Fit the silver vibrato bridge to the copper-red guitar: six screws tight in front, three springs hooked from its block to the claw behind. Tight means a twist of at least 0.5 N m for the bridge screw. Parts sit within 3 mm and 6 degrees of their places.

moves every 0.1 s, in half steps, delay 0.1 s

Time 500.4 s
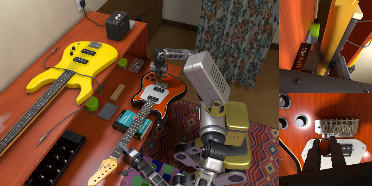C547 R526818575497600495597501475017e592789597 L467821452432501573503400505022e555824361

R496500499503382506500
R497500497503382506500
R496500496503382506500
R496500496503382506500
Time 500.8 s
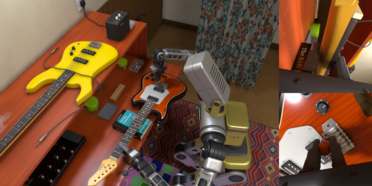C547 R525818575497600495573505568017e591789597 L467821452432501573503400505022e555824361

R498504496503382506500
R498506496503396506500
R499506499501480501500
R499506501498568496500
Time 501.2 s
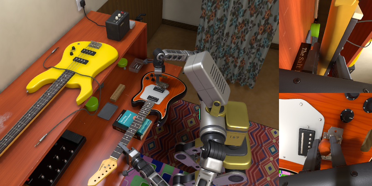C547 R524819574497600495497505600017e590790597 L467821452432501573503400505022e555824361

R500508503497612494500
R502508504497624494500
R502508504497626494500
R503508503497624494500
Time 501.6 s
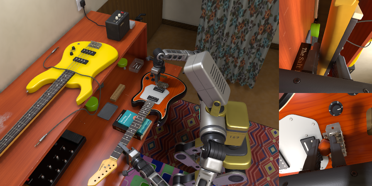C547 R524819575497600495558506581017e591790597 L467821452432501573503400505022e555824361

R504506501497624494500
R504506501498624493500
R503506500497624492500
R504506498498626493500
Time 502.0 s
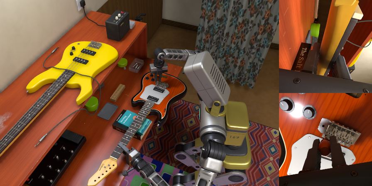C547 R525819575497600495599504517017e592789597 L467821452432501573503400505022e555824361

R503506497498626493500
R503506497498624493500
R501506496498624493500
R501506496498624493500
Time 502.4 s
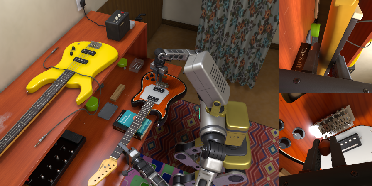C547 R526819575497600495567498425017e593788597 L467821452432502573503400505022e555824361

R500506494498624493500
R500506494498624493500
R498506496498626493500
R497506494497626492500
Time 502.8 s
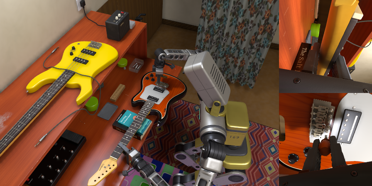C547 R526819574497600495484495401017e593788597 L467821452432502573503400505022e555824361

R496506496497624492500
R496506496498624493500
R494506497498624493500
R496506499497624492500e494498500
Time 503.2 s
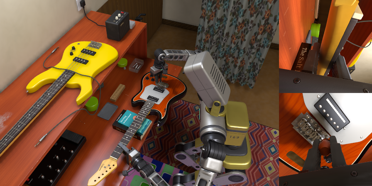C547 R526819573497600495413495452017e592789597 L467821452432502573503400505022e555824361

R494506500497624492500
R494506500498624493500
R496506502498626493500
R496506502497618494500
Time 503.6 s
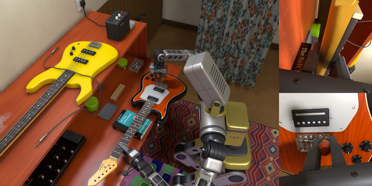C547 R525819573497600495407499538017e591789597 L467821452432502573503400505022e555825361

R497506503497574494500
R499506501500530497500
hold
hold
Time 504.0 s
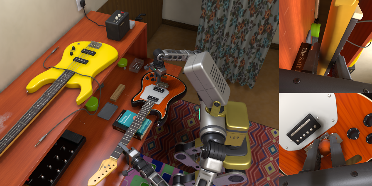C547 R524819574497600495439502579017e591789597 L467821452432502573503400505022e555825361

R501500499501454501500
R503496497503404503500
R503496497504384504500
R504498498503382506500
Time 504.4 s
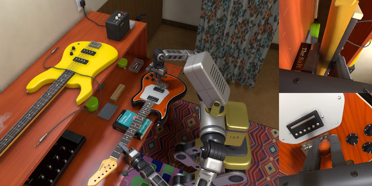C547 R525819573497600495416500555017e590789597 L467821452432501573503400505022e555825361

R504500501503382506500
R504500501503382506500
R504500501503382506500
R503500503503382506500
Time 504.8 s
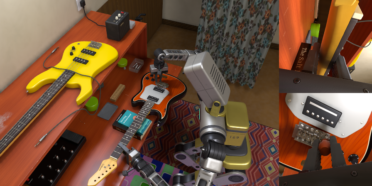C547 R526819573497600496402496480017e591788597 L467821452432501573503400505022e555825361

R503500503503380506500
R502500504503380506500
R502500504503382506500
R499500504503382506500
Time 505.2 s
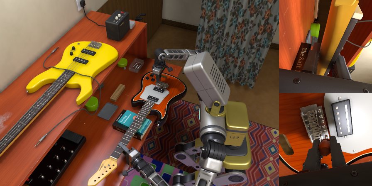C547 R526819574497600496465495407017e593788597 L467821452432501573503400505022e555825361

R499500504503382506500
R499502504503382506500
R496502504503380506500
R494500503503380506500
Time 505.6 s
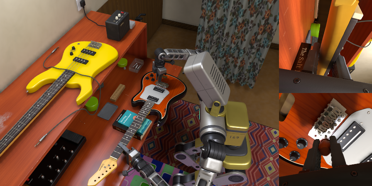C547 R526819575497600496551498414017e593788597 L467821452432501573503400505022e555825361

R494500503503382506500
R496500502503382506500
R494500500503382506500
R494500500503380506500
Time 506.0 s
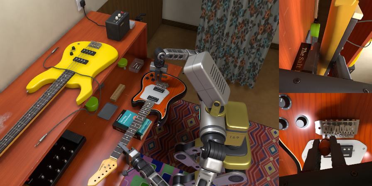C547 R525819576497600495599502486017e592788597 L467821452432501573503400505022e555825361

R496500499503380506500
R496500496503382506500
R496500496504382504500
R497502494504382504500
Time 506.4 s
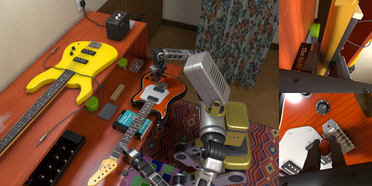C547 R524819575497600495573506568017e591789597 L467821452432501573503400505022e555825361

R498504496503382506500
R498506496503396506500
R499506499500480500500
R499506501498570496500
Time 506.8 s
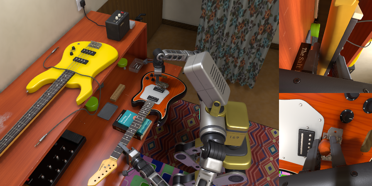C547 R524819574497600496496504600017e590790597 L467821452432501573503400505022e555825361

R500506503497612494500
R502506504497622494500
R503506503497624494500
R503506503497626494500
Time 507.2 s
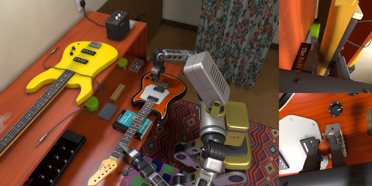C547 R524819575497600496558505582017e591790597 L467821452432501573503400505022e555825361

R504506501497626494500
R503506500497624494500
R504506498498624493500
R504506498498624493500
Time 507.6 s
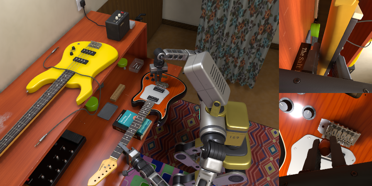C547 R525820576497600495600503506017e592789597 L467821452432501573503400505022e555825361

R503506497497624494500
R503506497498626493500
R501506496498626493500
R501506496498624493500
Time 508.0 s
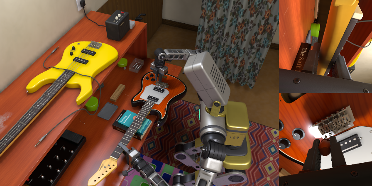C547 R526820575497600495567498425017e593788597 L467821452432502573503400505022e555825361

R500506494498624493500
R500506494498624493500
R498506496498624493500
R497506494497626492500
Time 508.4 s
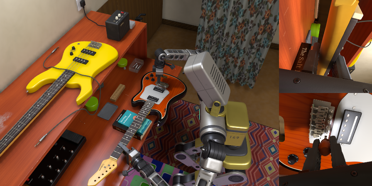C547 R526820574497600495484494401017e593788597 L467821452432502573503400505022e555825361

R496506496497626492500
R496506496497624492500
R496506499497624492500
R496506499497624492500
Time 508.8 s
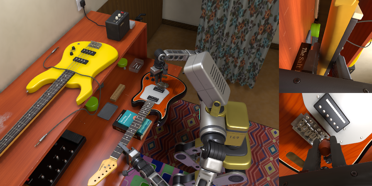C547 R526820573496600495413494452017e592789597 L467821452432502573503400505022e555825361

R494506500497624492500
R496506502497624492500
R496506502497626492500
R497506503497618492500
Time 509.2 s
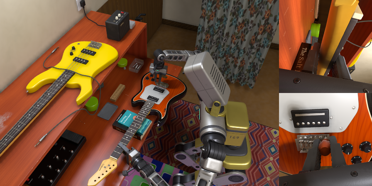C547 R525820573496600495404498527017e591790597 L467821452432502573503400505022e555825361

R499506501497574494500
R500506500500530497500
hold
hold
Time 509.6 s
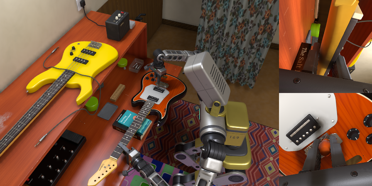C547 R524820574496600496440501580017e590790597 L467821452432502573503400505022e555825361

R501500499500454500500
R503496497503404503500
R503494497503384506500
R504496498503382506500
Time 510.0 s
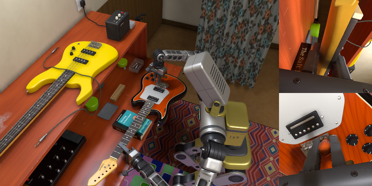C547 R525819573497600495416500555017e590790597 L467821452432501573503400505022e555825361

R506500500503382506500
R506502500503382506500
R504500501503382506500
R503500503503382506500
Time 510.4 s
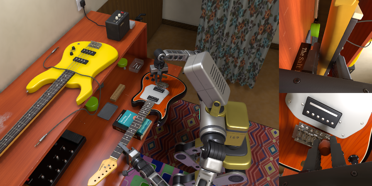C547 R526819573497600495405496469017e591789597 L467821452432501573503400505022e555825361

R502500504503382506500
R502500504503382506500
R502500504503380506500
R500500506503380506500
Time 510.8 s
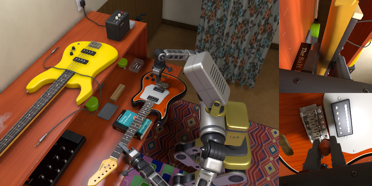C547 R526819574497600495464495407017e592789597 L467821452432501573503400505022e555825361

R500500506503382506500
R497502506503382506500
R496502504503382506500
R494500503503382506500
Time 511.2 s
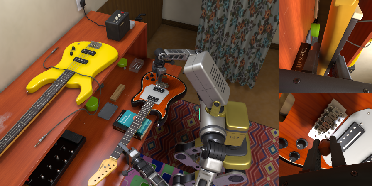C547 R526819575497600496551498414017e593788597 L467821452432501573503400505022e555825361

R496500502503380506500
R496500502503380506500
R494500500503382506500
R493500499503382506500
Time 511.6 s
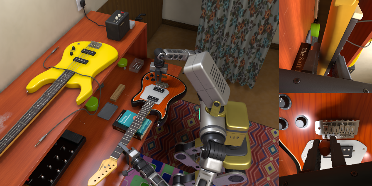C547 R526819576497600496597502475017e592789597 L467821452432501573503400505022e555825361

R494500497503380506500
R496500496503380506500
R496500496503382506500
R497500497503382506500
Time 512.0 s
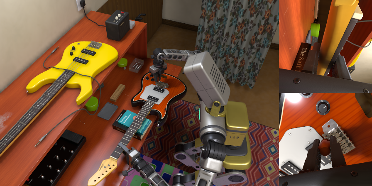C547 R524819575497600495580505560017e591790597 L467821452432501573503400505022e555825361

R498504496503382506500
R498506496504398504500
R499506499501480501500
R499506501498568496500
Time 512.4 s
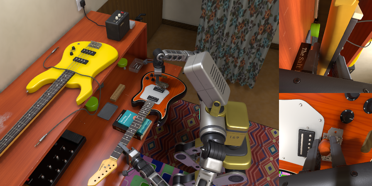C547 R524820574497600496497504600017e590790597 L467821452432501573503400505022e555825361

R500506503497612494500
R502506504497622494500
R503506503497624494500
R503506503497624494500
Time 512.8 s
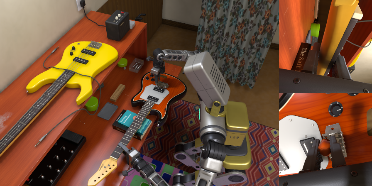C547 R524820575497600496548505587017e591790597 L467821452432501573503400505022e555825361

R504506501497624494500
R504506501497624494500
R503506500497624494500
R504506498498624493500
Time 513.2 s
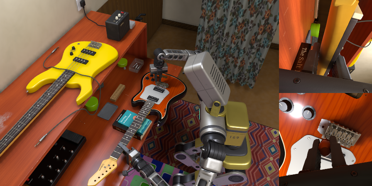C547 R525820576497600495599504517017e592789597 L467821452432501573503400505022e555825361

R503506497498626493500
R503506497498626493500
R501504496498624493500
R501504496498624493500
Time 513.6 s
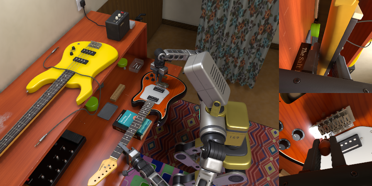C547 R526820575497600495574499433017e593788597 L467821452432502573503400505022e555825361

R501504496498624493500
R500504494498624493500
R498504496498624493500
R498504496497624492500
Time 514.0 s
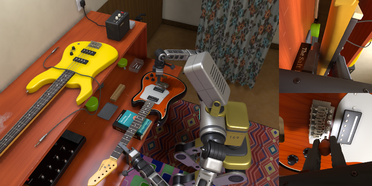C547 R526820574496600495483494402017e593788597 L467821452432502573503400505022e555825361

R496504496497624492500
R496504496497622492500
R496504499497622492500e493500499
R496504499497624492500
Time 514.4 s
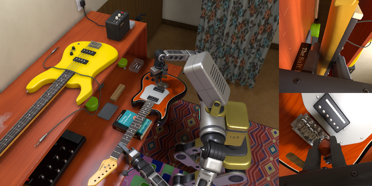C547 R526820573496600495412494452017e592789597 L467821452432502573503400505022e555825361

R494504500497624492500
R496504502497622492500
R496504502497622492500
R497504503497614492500
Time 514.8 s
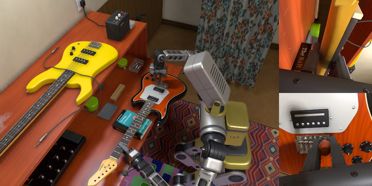C547 R525820573496600495404498528017e591789597 L467821452432502573503400505022e555824361

R499504501497574494500
hold
hold
hold
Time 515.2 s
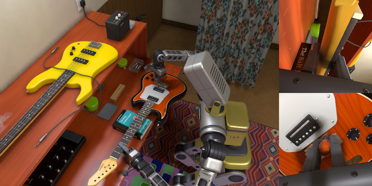C547 R524820574496600496441501580017e591790597 L467821452432502573503400505022e555824361

R501500499500454500500
R503494497503404503500
R504494496503382506500
R506496497503380506500
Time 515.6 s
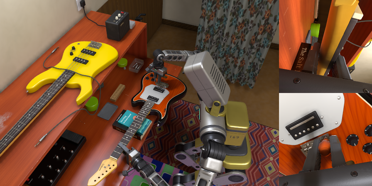C547 R524820573497600495417500555017e590790597 L467821452432501573503400505022e555824361

R506500500503382506500
R504500501503382506500
R504500501503382506500
R503500503503382506500
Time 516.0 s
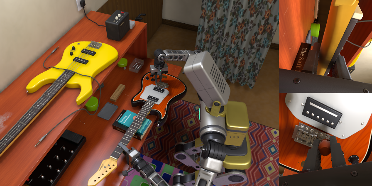C547 R526819573497600495405496470017e591789597 L467821452432501573503400505022e555824361

R502500504503380506500
R502502504503380506500
R502502504503382506500
R500500506503382506500
